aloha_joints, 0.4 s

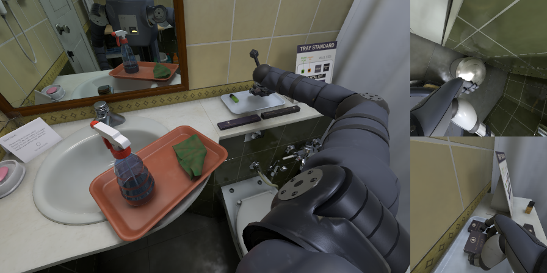R joints 28 85 -31 78 38 -65 127, 491 -768 875, 58 -21 -79, -35 -94 0, 30, tips 15 15 124, 15 76 125, 6 44 64, -10 41 57, -22 41 52. L joints -37 39 -27 92 75 9 89, 260 243 483, 69 -70 -20, -22 -46 86, 96, tips 15 12 123, 21 -106 124, 4 -106 125, -13 -107 122, -28 -104 102. Torso joints 569. Base. Head -44 43. Camera 110 -58 1286, 53 -51 -68, -69 -72 0
[-0.640, 0.677, -0.464, 1.600, 1.306, 0.156, 1.556, 1.00, 0.015, 0.012, 0.123, 0.021, -0.106, 0.124, 0.004, -0.106, 0.125, -0.013, -0.107, 0.122, -0.028, -0.104, 0.102, 0.486, 1.488, -0.546, 1.360, 0.663, -1.142, 2.215, 0.31, 0.015, 0.015, 0.124, 0.015, 0.076, 0.125, 0.006, 0.044, 0.064, -0.010, 0.041, 0.057, -0.022, 0.041, 0.052, 0.569, 0.000, 0.000, 0.000, -0.766, 0.749]

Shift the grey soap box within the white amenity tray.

[-0.640, 0.676, -0.463, 1.600, 1.306, 0.156, 1.555, 1.00, 0.015, 0.012, 0.123, 0.021, -0.106, 0.124, 0.004, -0.106, 0.125, -0.013, -0.107, 0.122, -0.028, -0.104, 0.102, 0.610, 1.263, -0.511, 1.162, 0.465, -1.193, 2.154, 0.15, 0.016, 0.034, 0.121, 0.017, 0.058, 0.122, 0.006, 0.045, 0.063, -0.011, 0.042, 0.057, -0.021, 0.041, 0.051, 0.569, 0.000, 0.000, 0.000, -0.763, 0.748]
